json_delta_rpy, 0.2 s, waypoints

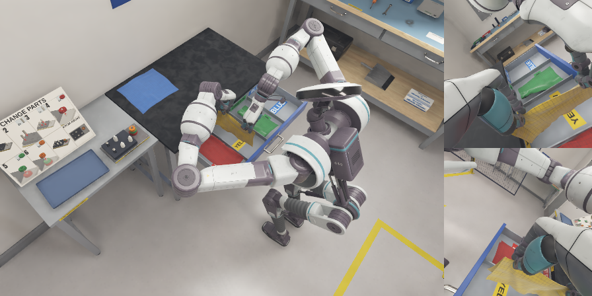R 421 108 946, -1 1 -100, -1 100 1, 0, tips 19 51 153, 29 65 156, 5 56 152. L 593 99 945, 1 0 -100, -1 100 0, 0, tips 21 -40 152, 31 -57 153, 7 -54 151. Base. Camera -5 928 2158, 31 -44 -84, -75 -66 7

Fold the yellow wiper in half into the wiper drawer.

{"right": {"position": {"x": -1.5, "y": -0.1, "z": -9.5}, "thumb": {"thumb_x": 5.4, "thumb_y": 31.0, "thumb_z": -13.7}, "index": {"index_x": -0.3, "index_y": -23.6, "index_z": -10.3}, "middle": {"middle_x": 1.5, "middle_y": -5.3, "middle_z": -2.8}}, "left": {"position": {"x": -1.6, "y": 0.0, "z": -10.0}, "thumb": {"thumb_x": 3.2, "thumb_y": -26.4, "thumb_z": -9.2}, "index": {"index_x": -2.3, "index_y": 16.5, "index_z": -8.1}, "middle": {"middle_x": 0.2, "middle_y": 3.1, "middle_z": -2.5}}}
